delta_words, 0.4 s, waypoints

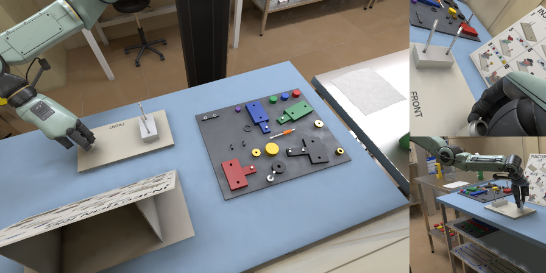R -389 532 333, 0 100 0, 82 0 -57, 24, tips 20 33 149, 31 76 150, 8 77 150, -14 51 67. Base. Camera 600, -4 85 53, 100 4 0

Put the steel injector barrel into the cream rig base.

R down 1 cw 5 close 15t501518495i499492498m499492497r500500500 B500500500
